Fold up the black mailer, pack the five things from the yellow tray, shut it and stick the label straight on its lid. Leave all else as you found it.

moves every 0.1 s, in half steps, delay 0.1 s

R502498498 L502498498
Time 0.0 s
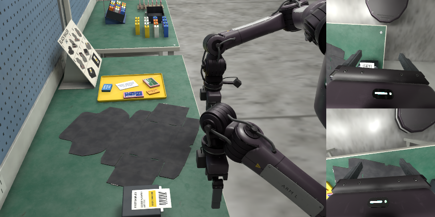C531 R544672517500600500503500400110e612577529 L532658409500600500503500400110e596635354

B500499500
B500495501
B500490502
B500486503
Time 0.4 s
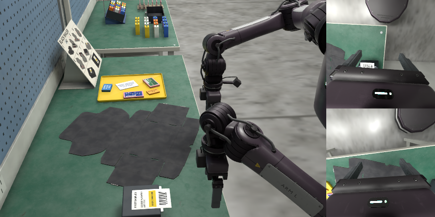C531 R544672518500600500503500400110e612577530 L532658410500600500503500400110e596635355

B501482504
B501477504
B501472505
L502500498 B501469506
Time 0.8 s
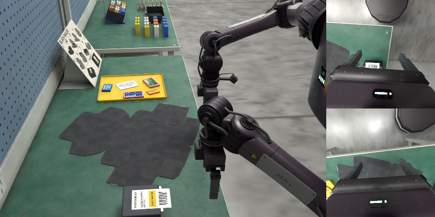C531 R542672527500600500504500400110e610577538 L531658418500600500504500400110e596635362

B501465507
B501461508
B501458508
B501455509
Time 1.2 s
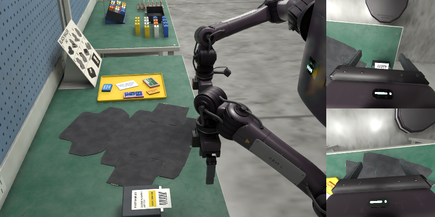C531 R538672541500600500506500400110e606577553 L530658432500600500506500400110e596635377

B502453509
B502450510
B502448510
B502446511
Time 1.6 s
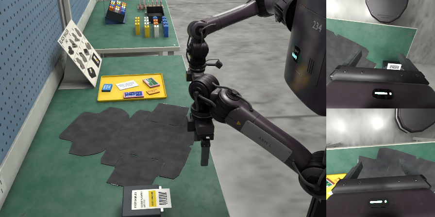C531 R533672560500600500509500400110e600577574 L527659451500600500509500400110e595635397

B502445511
B501444511
B501443511
B502443511
